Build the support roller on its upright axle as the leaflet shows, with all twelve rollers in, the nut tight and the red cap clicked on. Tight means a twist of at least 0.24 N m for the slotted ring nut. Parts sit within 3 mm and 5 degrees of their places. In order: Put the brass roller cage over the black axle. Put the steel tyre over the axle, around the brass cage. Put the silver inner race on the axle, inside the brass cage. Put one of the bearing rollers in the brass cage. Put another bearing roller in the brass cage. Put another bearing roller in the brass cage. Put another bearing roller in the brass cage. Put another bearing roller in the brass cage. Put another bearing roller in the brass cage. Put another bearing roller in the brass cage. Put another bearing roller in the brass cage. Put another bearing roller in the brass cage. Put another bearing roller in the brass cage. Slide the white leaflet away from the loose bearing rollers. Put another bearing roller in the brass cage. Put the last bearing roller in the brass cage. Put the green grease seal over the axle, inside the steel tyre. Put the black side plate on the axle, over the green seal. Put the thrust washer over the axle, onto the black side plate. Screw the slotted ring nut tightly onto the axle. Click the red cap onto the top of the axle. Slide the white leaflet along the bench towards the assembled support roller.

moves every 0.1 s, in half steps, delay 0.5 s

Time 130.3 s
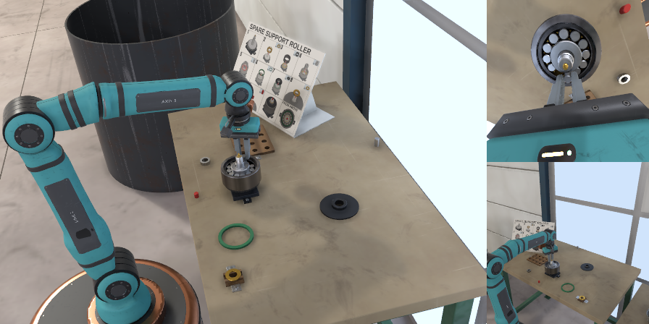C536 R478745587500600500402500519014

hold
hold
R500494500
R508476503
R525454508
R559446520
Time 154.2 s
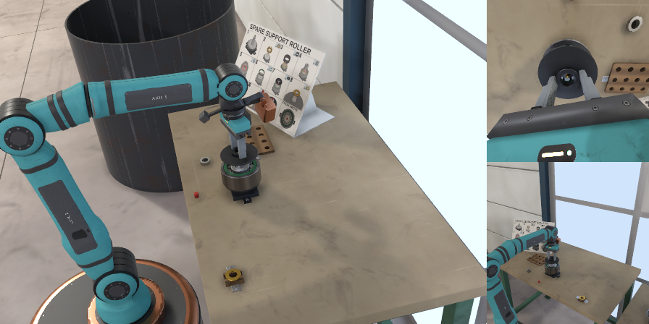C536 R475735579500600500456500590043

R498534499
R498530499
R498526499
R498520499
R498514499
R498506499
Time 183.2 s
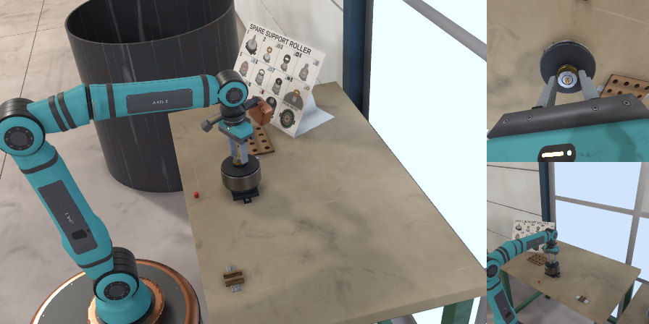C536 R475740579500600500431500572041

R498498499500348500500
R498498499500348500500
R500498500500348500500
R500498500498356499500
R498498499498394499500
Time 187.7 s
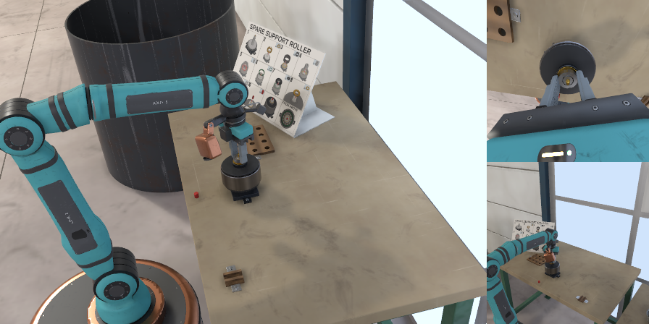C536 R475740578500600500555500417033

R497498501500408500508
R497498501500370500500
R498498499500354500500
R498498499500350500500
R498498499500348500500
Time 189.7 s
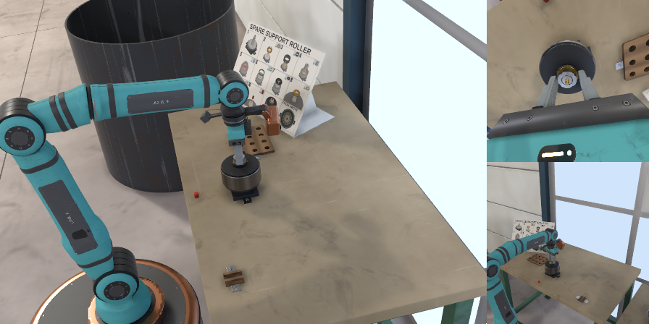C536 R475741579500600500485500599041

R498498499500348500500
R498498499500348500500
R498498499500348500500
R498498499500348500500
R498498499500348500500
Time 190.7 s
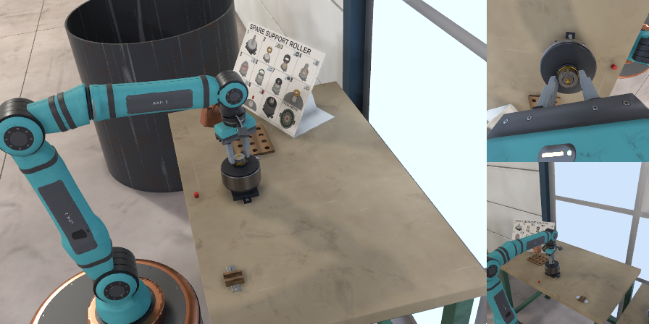C536 R475741579500600500420500441041

hold
hold
R498498499500500500500
hold
hold
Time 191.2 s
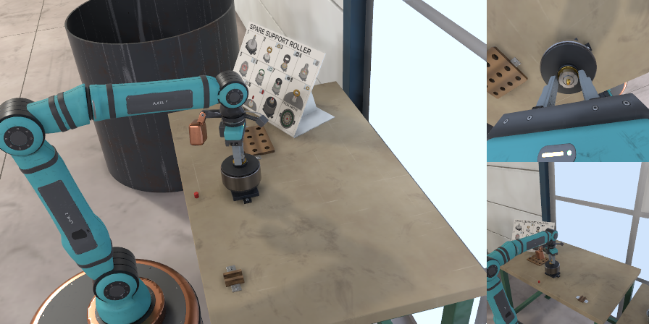C536 R475741579500600501491501400041

R498498499500546500460
R498498499500592500500
R497498501500630500500
R497498501500646500500
R497498501500650500500
R499498502500652500500
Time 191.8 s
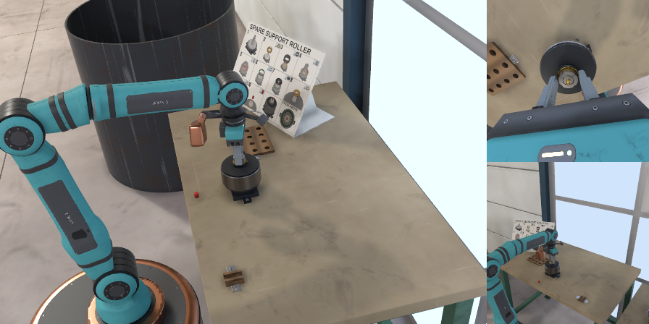C536 R475741579500600500494500400040

R499498502500652500500
R499498502500652500500
R499498502500652500500
R499498502500652500500
R499498502500652500500
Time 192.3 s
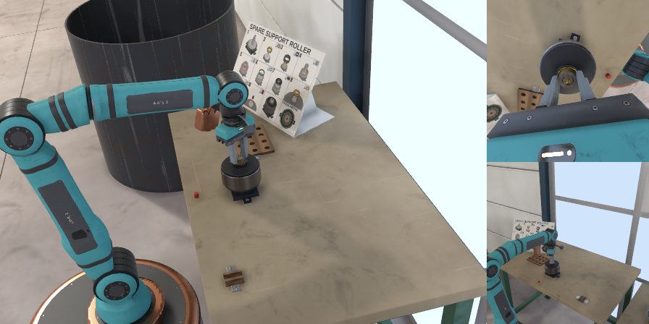C536 R475741578500600500421500439033

R499498502501652498500
R499498502501652498500
R499498502501652498500
R499498502501652498500
R499498502501652498500
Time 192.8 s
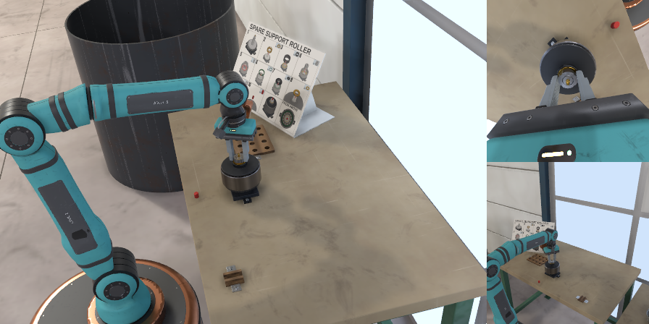C536 R475741578500600500407500536033

R499498502501654498500
R499498502501654498500
R499498502500654500500
R499498502500652500500
R500498500500652500500
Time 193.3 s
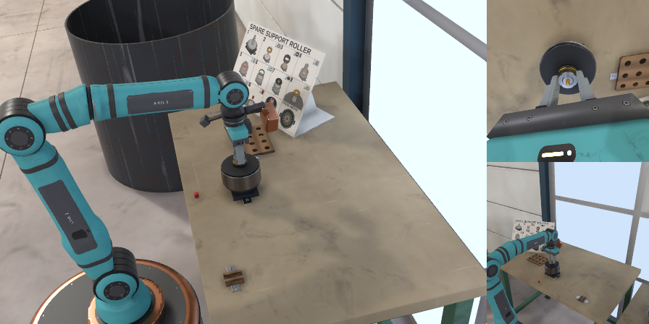C536 R475741578499600500483500599033

R500498500500652500500
R500498500500652500500
R499498502500652500500
R499498502500652500500
R499498502500652500500
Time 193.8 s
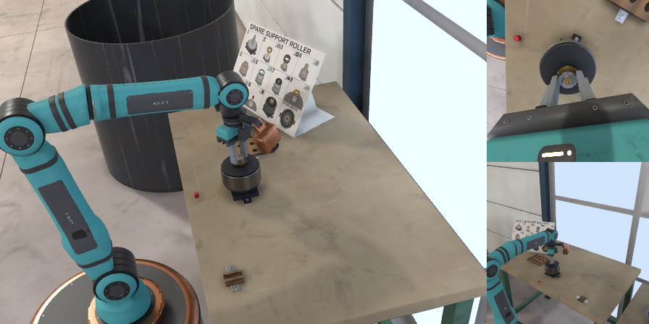C536 R475741578500600500576500565033

R499498502500652500500
R500498500500646500500
R500498500500608500500
hold
hold
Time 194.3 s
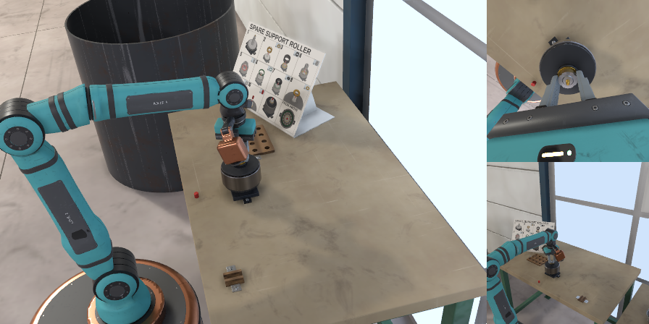C536 R475741578500600500595500469033

hold
hold
hold
R498498499
hold
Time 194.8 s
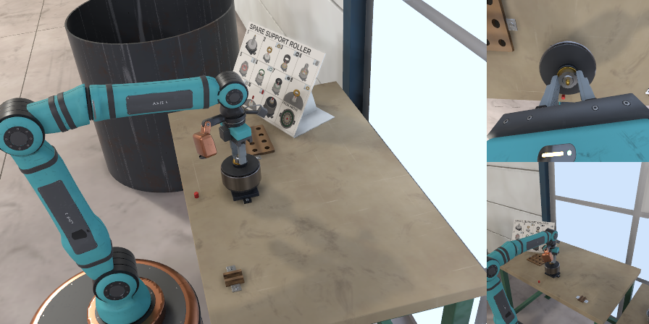C536 R475741578500600500547500412033

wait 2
R498498499500456500510
R497498501500410500508
R499498502500372500500
R497498501500356500500
R498498499500352500500
R498498499500352500500
R498498499498352499500
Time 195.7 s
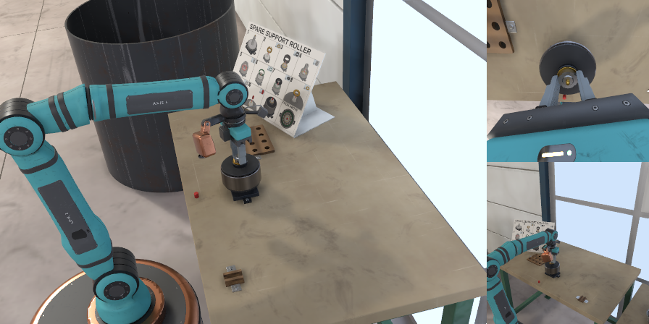C536 R475741578500600500548500412036

R498498499501352498500
R498498499501352498500
R498498499501350498500
R498498499501350498500
R498498499500350500500
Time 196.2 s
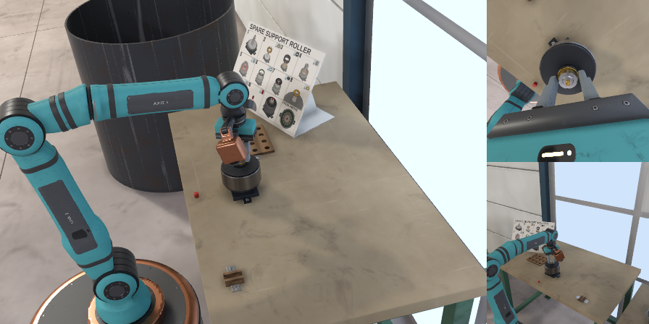C536 R475741579500600500599500485041

R498498499500352500500
R498498499500352500500
R498498499501352498500
R498498499501352498500
R498496499500352500500
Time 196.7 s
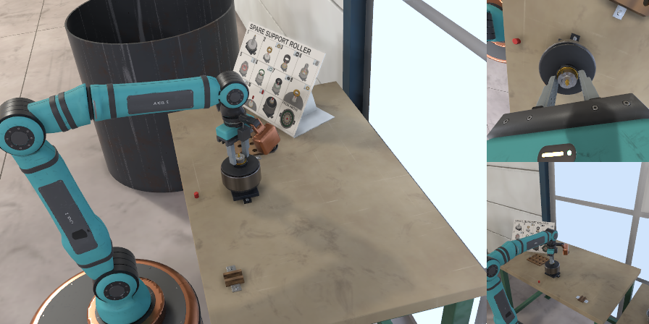C536 R475741579500600500565500576041

R498498499500350500500
R498498499500350500500
R498498499502350501500
R498498499502352501500
R498498499500352500500
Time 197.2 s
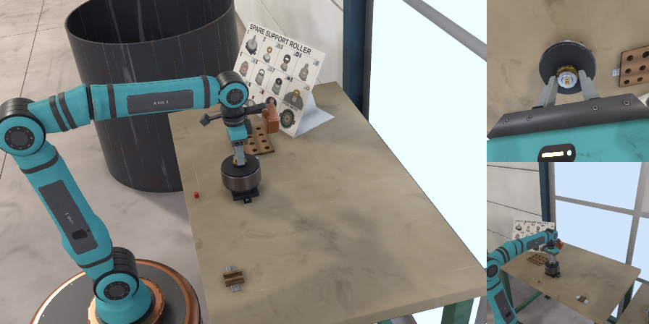C536 R475741579500600500471500596041

R498498499500352500500
R498498499500352500500
R498498499500352500500
R498498499500358500500
R498498499500396500500
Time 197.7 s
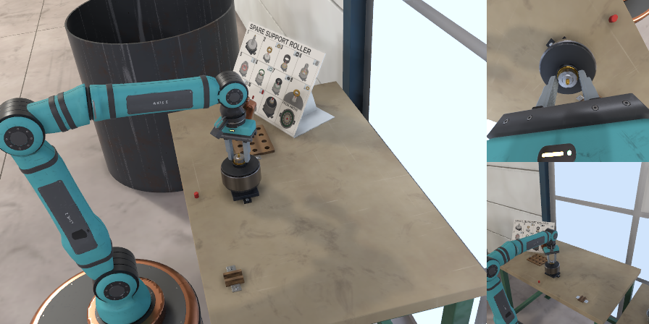C536 R475741579500600500404500526041

R498498499500438500500
hold
hold
hold
hold
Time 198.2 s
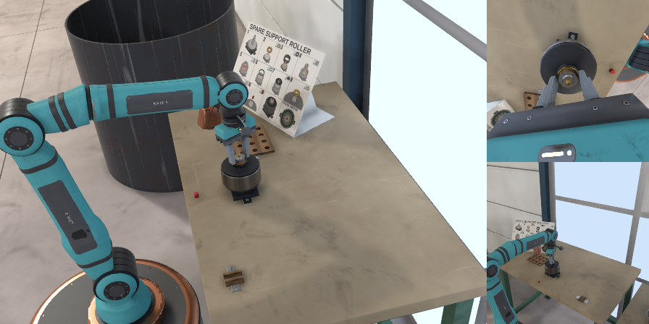C536 R475741579500600501425501433041

R498498499498544499460
R498498499500586500500
R498498499500622500500
R499498502500636500500
R499498502500640500500
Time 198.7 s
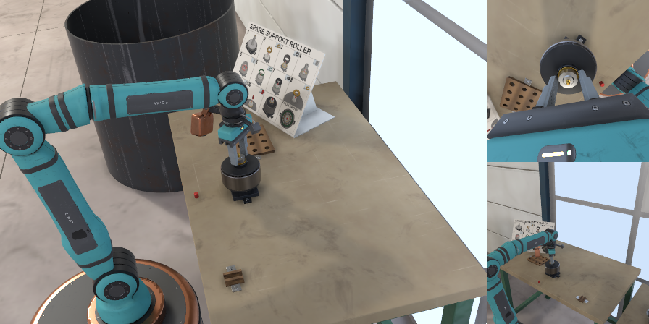C536 R475741579500600501446501416041

R499498502500642500500
R499498502500642500500
R499498502500642500500
R499498502500642500500
R499498502500642500500
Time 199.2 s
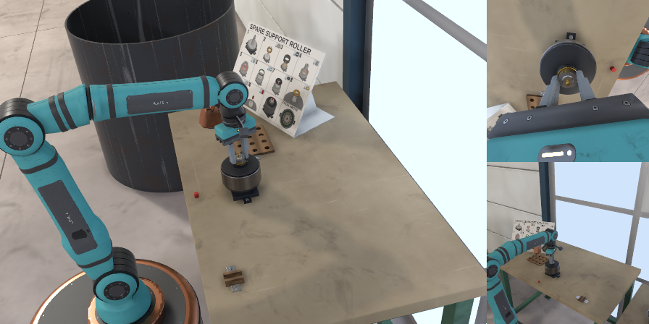C536 R475741578500600500411500454033

R499498502500642500500
R499498502501642498500
R499498502501642498500
R499498502501642498500
R499498502501642498500
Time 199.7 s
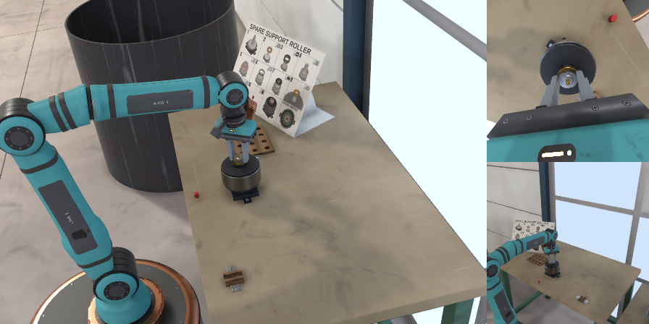C536 R475741578500600500411500546033

R499498502501642498500
R499498502501642498500
R499498502501642498500
R499498502500642500500
R499498502500638500500
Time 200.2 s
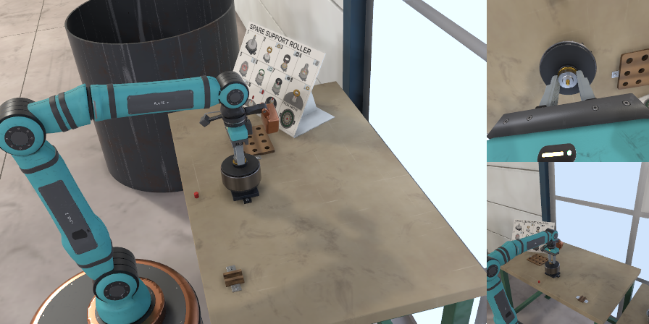C536 R475741578499600500487500599033

R499498502500628500500
R499498502500612500500
R499498502500592500500
R499498502500572500500
R500498500500546500500
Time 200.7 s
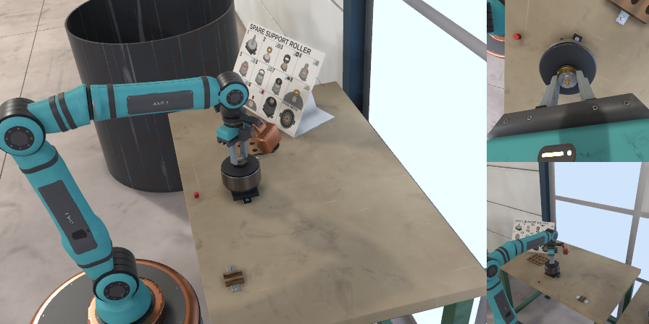C536 R475741578500600500574500568033

hold
hold
hold
hold
hold
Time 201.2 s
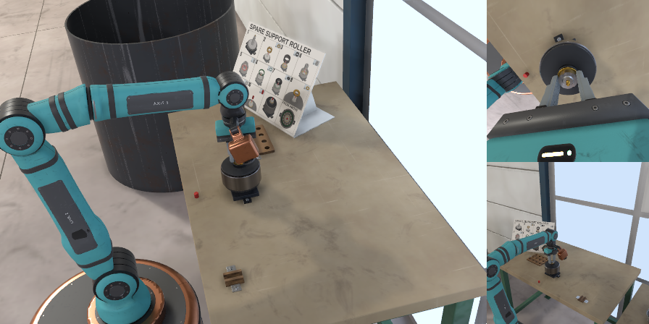C536 R475741579500600500600500502032

R498498499500504500510
R498498499500504500509
hold
hold
R498482499501498498500
R496456499499492497500
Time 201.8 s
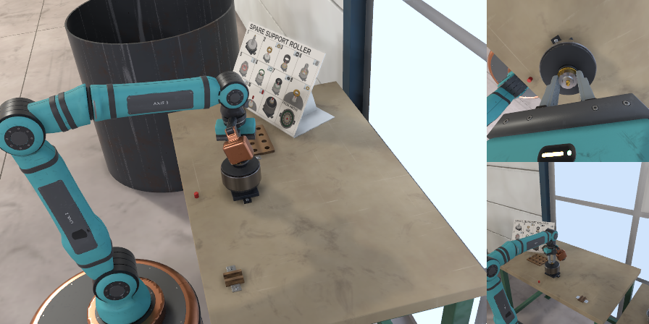C536 R475741579500600500600500492032

R486432497499484497500
R468424495498476499500
R444442492500470500500
R418480487500464500500
R400520483500460500487
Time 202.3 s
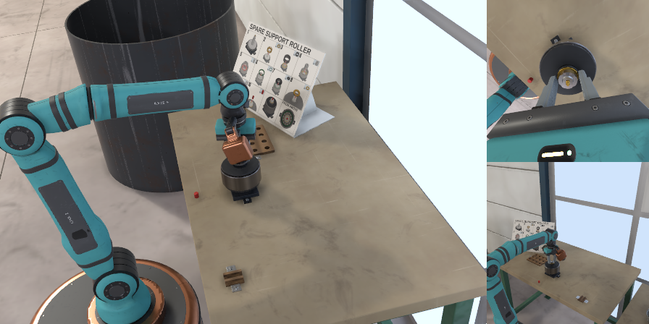C536 R475741579500600500600500491041

R392554482500456500500
R394578483500454500500
R400594485500452500500
R408604486500452500500
R416610486500454500500
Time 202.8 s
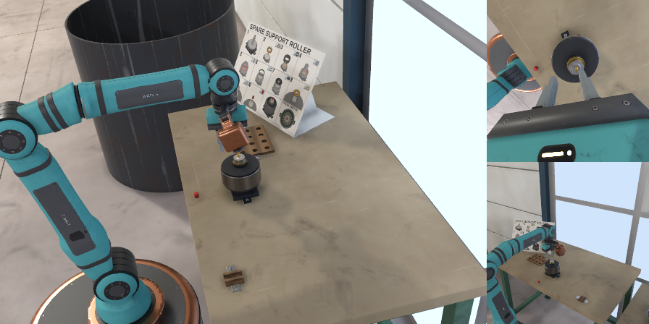C536 R469730577500600500600500506041

R432604488500458500500
R450590492500466500500
R470566494500474500500
hold
hold
